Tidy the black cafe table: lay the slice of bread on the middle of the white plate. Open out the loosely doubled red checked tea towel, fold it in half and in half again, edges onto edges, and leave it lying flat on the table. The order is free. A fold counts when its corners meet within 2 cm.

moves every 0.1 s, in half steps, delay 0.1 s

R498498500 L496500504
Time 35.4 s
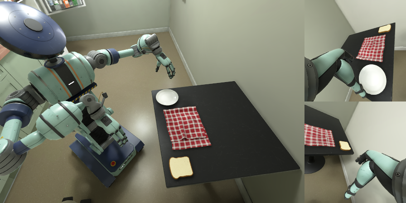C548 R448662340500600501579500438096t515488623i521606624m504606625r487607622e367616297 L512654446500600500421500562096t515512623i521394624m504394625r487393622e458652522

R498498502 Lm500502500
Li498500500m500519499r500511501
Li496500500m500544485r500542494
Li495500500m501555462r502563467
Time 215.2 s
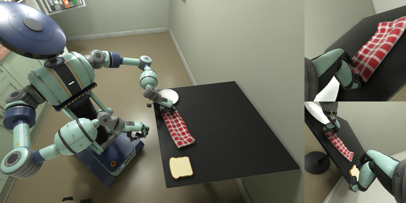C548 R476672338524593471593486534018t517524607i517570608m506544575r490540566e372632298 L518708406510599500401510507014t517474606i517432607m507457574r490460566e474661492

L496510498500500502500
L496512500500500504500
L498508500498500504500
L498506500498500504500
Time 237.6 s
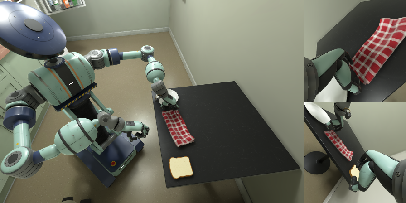C548 R476672338524593471593486534018t517524607i517570608m506544575r490540566e372632298 L519701408484599501401484503031t516484607i515420610m506457574r490460566e480640490

L490494497502468496500t502490500i502511499e512502461
R498500500 L489496495500468498500t501492500i501505500e512502459
L488496497502468496500i501505500e512504457
L486498497502468496500t499505499i500501499
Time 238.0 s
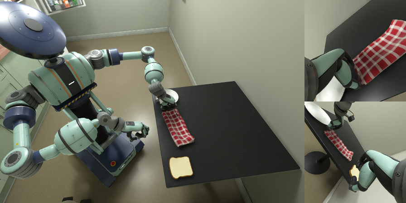C548 R476672338524593471593486534018t517524607i517570608m506544575r490540566e372632298 L517700407486599498403486480015t517473607i517430608m506457574r490460566e481640486

L488500497502468496500t499503499i500505498m500500498r500500498
L490502497502468498500t500502500i500502500m499500500r500500501
L488504497502468498500t501497501m500500501r500500501
L486506497502470498500t501497500i500499501m500500501r500500501
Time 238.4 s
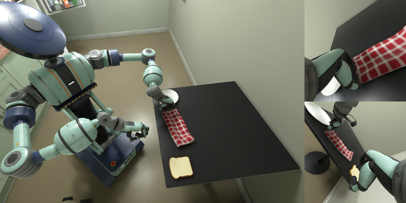C548 R476672338524593471593486534018t517524607i517570608m506544575r490540566e372632298 L515700406490599497410489457015t517476606i517434607m506457573r490460566e483641480

L488508497502470496500t500498499i500503499r500500499
L488508497502468496500t500499500i500501500r500500499
L488510497502468498500
L488510497504470498500t500497499i500502499m500500499r500500499e505504451
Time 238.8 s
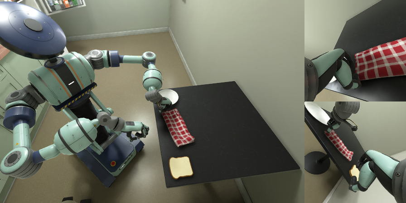C548 R476672338524593471593486534018t517524607i517570608m506544575r490540566e372632298 L512702405493600496423492437012t517473606i518435607m506457574r490460565e483644474

L492506499502482498500t500499500i500499500m500499500r500500501e504496463
hold
Li500499501m500500501
hold
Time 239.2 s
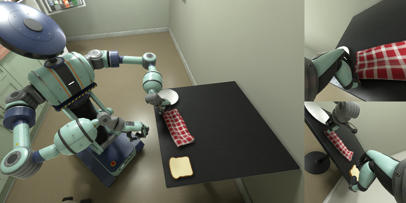C548 R476672338524593471593486534018t517524607i517570608m506544575r490540566e372632298 L512703404495600496430493429012t517472606i518434607m506456574r490460566e484643470

L498498502
L499502508
L499506514500498500500
L499512512
L499516506
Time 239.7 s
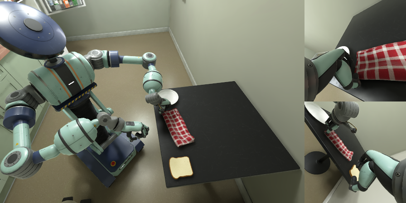C548 R476672338524593471593486534018t517524607i517570608m506544575r490540566e372632298 L512704406495600496430493429012t517472606i518434608m506457574r490460566e484644472

L498520502500500498500
L498518500
L496514500504500496500
L496512500504500496500
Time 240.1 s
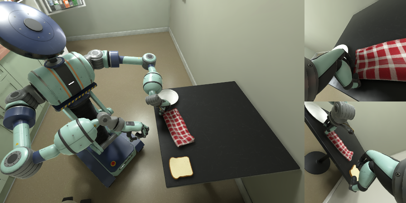C548 R476672338524593471593486534018t517524607i517570608m506544575r490540566e372632298 L512708406495600496430494428012t517472606i518434608m506457574r490460566e484645472

L496510500504500496500
L496508502504502498500t500502500i499498500
L496506502502506498500t500503500i499497500
L494506501502510500500i499497501
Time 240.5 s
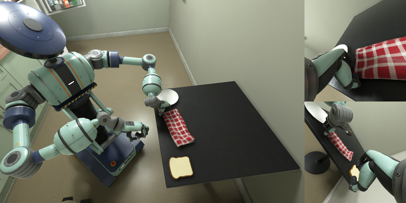C548 R476672338524593471593486534018t517524607i517570608m506544575r490540566e372632298 L512710406499600499430498429012t517472606i518434607m506457574r490460566e484646470

L492506501502512500500t500505501i499495501
L492506501502512500500i499495502
L492506501500512500500t500507502i499493502
L492506501500510500500t499506502i499493502
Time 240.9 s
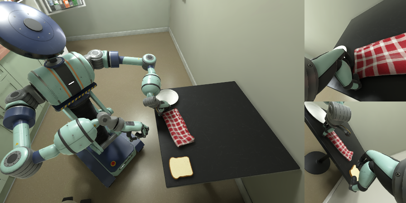C548 R476672338524593471593486534018t517524607i517570608m506544575r490540566e372632298 L511710406500600500425500434017t517476605i517431607m506457574r490460566e483646471

L492506501500508500500t499507501i499492502
L492506503500508502500i499492502
L492506503500508502500t499505500i498492502
L494506503500508502500
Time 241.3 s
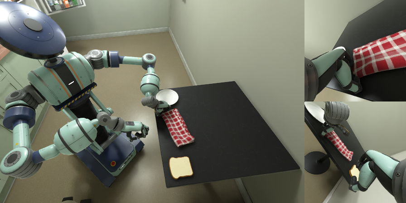C548 R476672338524593471593486534018t517524607i517570608m506544575r490540566e372632298 L510710406500600500420500439026t516482607i517426607m506457574r490460566e483646472

Lt500499500
L496506504t500497499
Li499497502
hold
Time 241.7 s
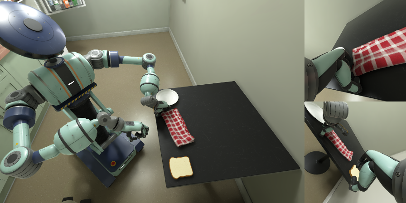C548 R476672338524593471593486534018t517524607i517570608m506544575r490540566e372632298 L510710405500600500418500442028t516482606i516422607m506457574r490460566e483646473

L498506504498500504500t500499500i499498502
L499504506492500515500i499499503
L499500506485498526500
L499498506483498528500i499499503
L499500506483498526500t501499500i500500501
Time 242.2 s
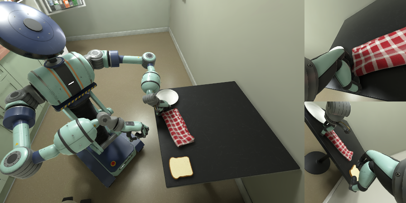C548 R476672338524593471593486534018t517524607i517570608m506544575r490540566e372632298 L510709405492600494419490442026t516481606i516423607m506457574r490460566e483645476

L500502504488496519500e500498502
L500504504491494513500t500498500i500503500m500500499r500500499
L500504504495494509500t500499500i500501501m499500500r500500499
L501504506498496504500t500497500i500504501m499500500r500501500
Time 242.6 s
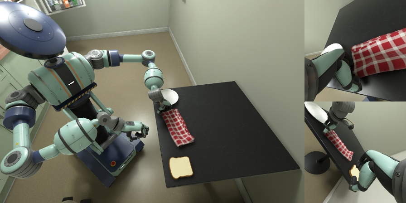C548 R476672338524593471593486534018t517524607i517570608m506544575r490540566e372632298 L510708406480597485423475441024t517480606i516426607m506457574r490460566e482644480

L500506504505498493500t500497500i500503501m500500501r500500501
L498508502512500485500m501500500
L494508501518500478500t501498500
L494510499520502476500i500501500m500500499r500500499
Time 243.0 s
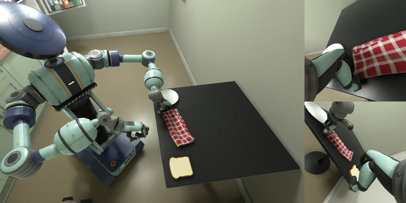C548 R476672338524593471593486534018t517524607i517570608m506544575r490540566e372632298 L511709406485598488423481439019t516477606i517431607m506457574r490460566e483644478

L494510501518502478500t500497499i500504500m500500497r500500497
L494510501514502482500t500496499
L496508500507500489500i500504500m500500497r500500497
Lm500500497r500500497
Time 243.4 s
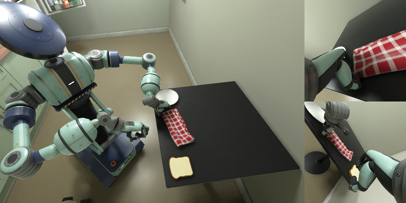C548 R476672338524593471593486534018t517524607i517570608m506544575r490540566e372632298 L511710407501600501421501439014t517474605i518434606m506457572r490460564e483646472

Lt500500501i500501501m500500497r500500497
Lm500500497
Lr500499499
L496506500502504502500t500502501i499498501m500500501r500499501
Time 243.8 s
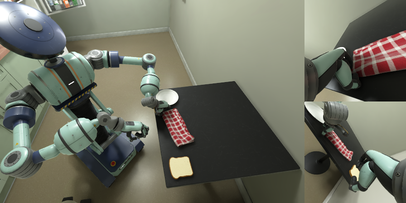C548 R476672338524593471593486534018t517524607i517570608m506544575r490540566e372632298 L511710407503600502421503438012t517473605i518436606m506457568r490460561e483646472

L494504501502508504500t500502502i499497502m500500505r500500504
L492504501500508504500t500506502i499493502m500500506r500501505
L492506501498508502500t500503502i499496502m500500505r500501504
L492506501498506502500t500506501i499493501
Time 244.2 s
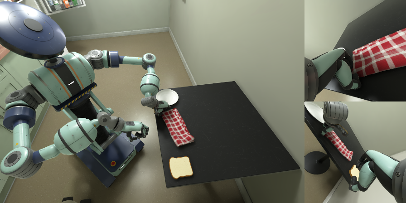C548 R476672338524593471593486534018t517524607i517570608m506544575r490540566e372632298 L511710406502600502419503442014t517474605i517433607m506457572r490460564e483646472

L492506501498506504500t499508501i499491501
Lt499508501i499490501
Lt499507501
Li499494502
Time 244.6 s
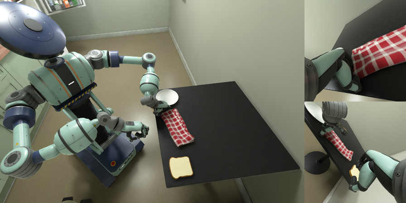C548 R476672338524593471593486534018t517524607i517570608m506544575r490540566e372632298 L510710406500600501417501445024t516480606i517426606m506457574r490460566e483646473

Lt499503500i499497501
Lt500498499i500503500m500500499r500500499
Lt500496499i500506499m500500497r500500497
L496506502i501505500
L496498502t500496500i500504500m500500497r500500497
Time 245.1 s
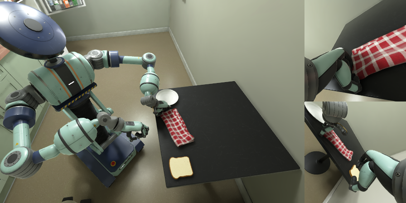C548 R476672338524593471593486534018t517524607i517570608m506544575r490540566e372632298 L510710406500600501417501445024t516480606i517426606m506457573r490460565e483646474

L496488502m500500497r500500497
L499480506t501499500i500500501m500500497
L497476508t501499500i500500501m500500497r500499498e503486492
L497472512e502488498
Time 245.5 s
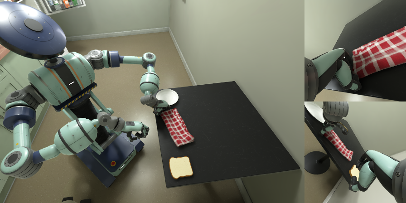C548 R476672338524593471593486534018t517524607i517570608m506544575r490540566e372632298 L509708406500600501417500445019t516477606i517429606m506457569r490460561e483645474

L497470514t499505501i499496501m500500506r500500506e502488498
L499466512e502490498
L499476506
Lt500501500
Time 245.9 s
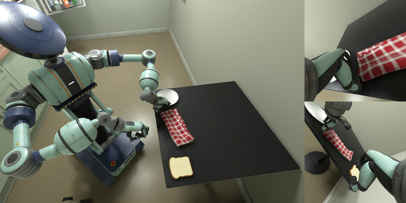C548 R476672338524593471593486534018t517524607i517570608m506544575r490540566e372632298 L509702409500600501417500445024t516480606i516426608m506457573r490460565e483641477

hold
L498498502500504500500t501497500i501503500
L500496500500516498500t501494500i501506500
L504496500502526496500t501491500i501509500
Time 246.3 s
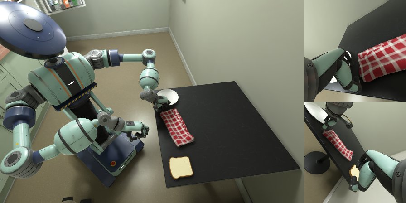C548 R476672338524593471593486534018t517524607i517570608m506544575r490540566e372632298 L509701409499600501416500446025t516481606i516425608m506457574r490460566e483641477

L504496500502530496500t501491500i501505500
L504496498502532496500i500505500
L504496498502532496500t499503499i500501499
L504496500500532496500t499507500i500501500
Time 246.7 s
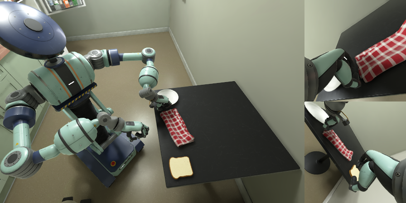C548 R476672338524593471593486534018t517524607i517570608m506544575r490540566e372632298 L511700408503600502406503465011t518471607i518433608m506457574r490460566e483640482

L504496500500532496500t500503500i500503500
L504498500500532496500t500497500
L504500500499532494500i500502500
L504500500499532494500t500495500e495498515
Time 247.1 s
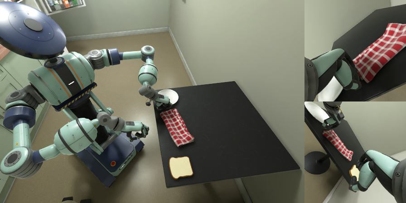C548 R476672338524593471593486534018t517524607i517570608m506544575r490540566e372632298 L512700408506600501401506488013t517474606i518436608m506457574r490460566e481639487

L504500500500530496500t500499499i500502499r500500499
L504500502500530496500t500501500i500501500
L504504502498532496500t501499500
L504504502498532496500i500501500
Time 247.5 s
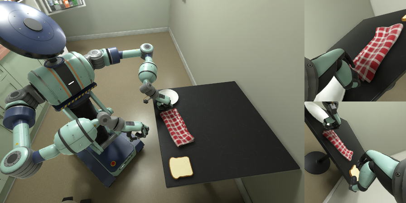C548 R476672338524593471593486534018t517524607i517570608m506544575r490540566e372632298 L514700407510600500401509511009t517471606i518437607m506457574r490460566e479638493

L504504500498530496500t501500500i500499500r500500501
L504504500498530496500t500499500
L506504499498532496500i500499500
L504504500498528496500
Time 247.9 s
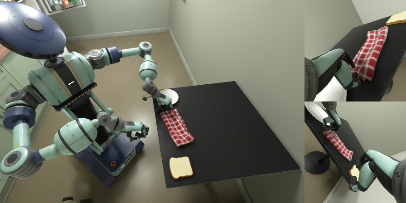C548 R476672338524593471593486534018t517524607i517570608m506544575r490540566e372632298 L515702407512599496407512534008t518470606i518437608m506457574r490460566e476638500

L502502502498516498500
hold
L498498502500500500500
hold
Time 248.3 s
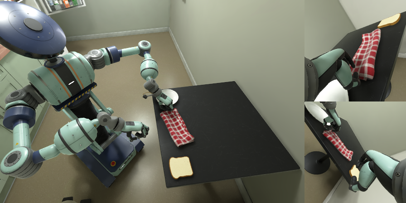C548 R476672338524593471593486534018t517524607i517570608m506544575r490540566e372632298 L516703407512599493412514546007t518469606i518436608m506457574r490460566e475638503

L496500502
L496510502
L496522504
L496526504500498502500e512506477
L498524502502498504500
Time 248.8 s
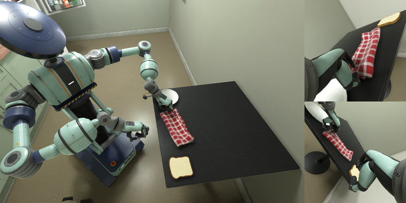C548 R476672338524593471593486534018t517524607i517570608m506544575r490540566e372632298 L516705407512599494412514546007t518469606i518436608m506457574r490460566e475639503

L500518500502500504500
L498514500502500504500
L496510502502500504500
L498508502503498506500t500502500i500499500
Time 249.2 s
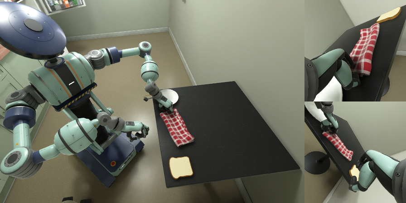C548 R476672338524593471593486534018t517524607i517570608m506544575r490540566e372632298 L516709407510599495412511545007t518469606i518437608m506457574r490460566e476639501

L500506502503492506500i500498500
L502506504502488504500t499505501i499497501
L502506504502486502500i499496501
L502506504500486502500t499505501i498495502
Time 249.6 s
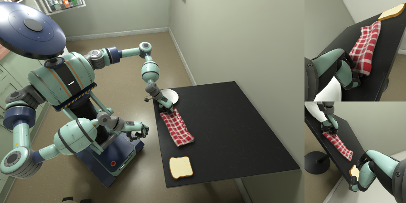C548 R476672338524593471593486534018t517524607i517570608m506544575r490540566e372632298 L516710407507600497409508541009t518470605i518436606m506457574r490460566e476639499

L502506504500488504500t500506501i499493502
L502506504502490504500t500506501i499492502
L504506504502490504500t499507501i498491502
L502506504502492502500
